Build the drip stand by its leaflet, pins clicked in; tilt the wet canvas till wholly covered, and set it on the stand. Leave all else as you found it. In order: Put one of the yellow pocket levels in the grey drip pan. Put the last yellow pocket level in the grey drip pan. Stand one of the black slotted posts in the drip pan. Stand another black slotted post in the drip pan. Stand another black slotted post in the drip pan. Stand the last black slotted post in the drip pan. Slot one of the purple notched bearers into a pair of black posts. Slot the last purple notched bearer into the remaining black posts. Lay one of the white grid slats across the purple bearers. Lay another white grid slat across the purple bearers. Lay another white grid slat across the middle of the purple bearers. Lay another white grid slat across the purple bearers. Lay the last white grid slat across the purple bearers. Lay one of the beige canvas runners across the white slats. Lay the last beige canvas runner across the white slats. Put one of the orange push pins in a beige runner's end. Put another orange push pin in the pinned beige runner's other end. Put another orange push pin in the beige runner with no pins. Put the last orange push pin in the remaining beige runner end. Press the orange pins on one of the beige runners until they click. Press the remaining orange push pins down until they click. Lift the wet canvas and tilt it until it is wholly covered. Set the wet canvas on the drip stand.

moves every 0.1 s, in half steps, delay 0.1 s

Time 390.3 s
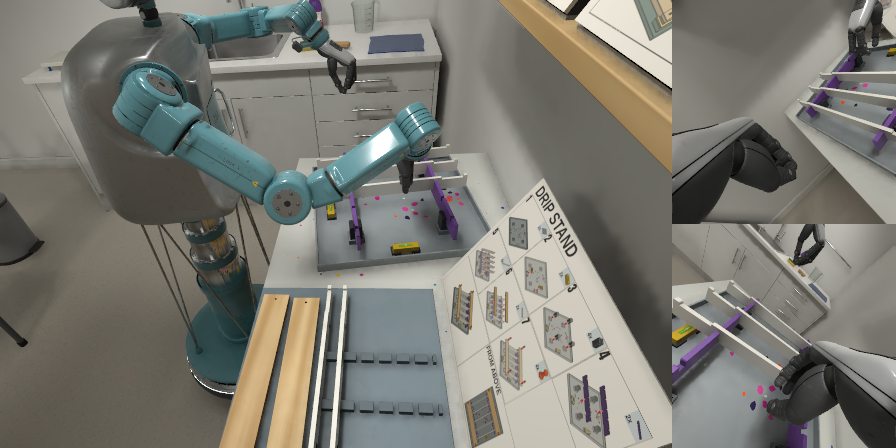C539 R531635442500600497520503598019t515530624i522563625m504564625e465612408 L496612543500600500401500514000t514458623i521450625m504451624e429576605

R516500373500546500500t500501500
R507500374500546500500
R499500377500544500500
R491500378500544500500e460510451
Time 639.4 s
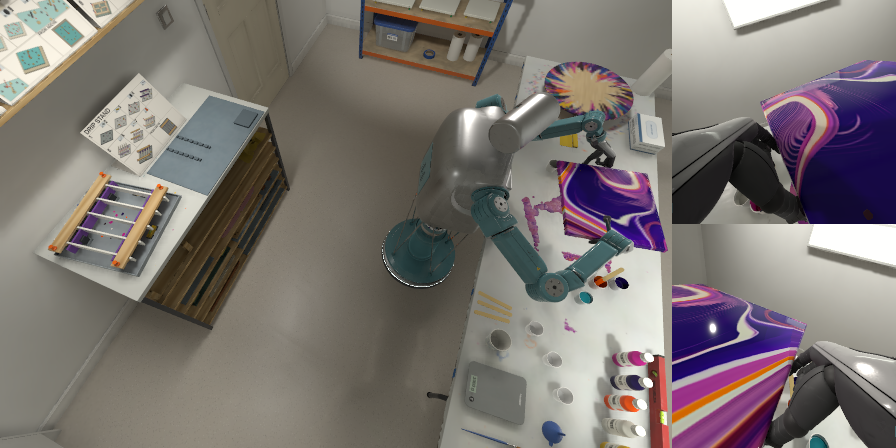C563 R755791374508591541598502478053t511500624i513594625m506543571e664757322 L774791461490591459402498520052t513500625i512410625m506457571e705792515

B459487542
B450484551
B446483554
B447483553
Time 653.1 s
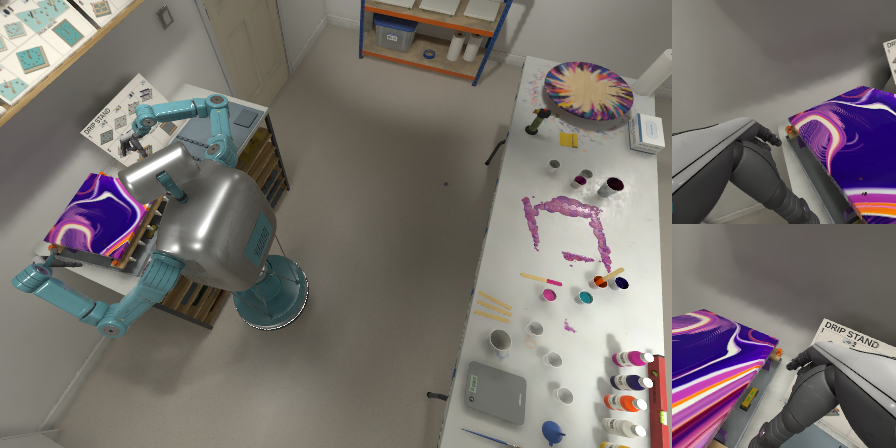C563 R274774478489591459403500526071t515488623i515605624m506543574e367748520 L241773355510591541597500475071t515512623i515395624m506457574e299784303

hold
hold
hold
hold
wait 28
done
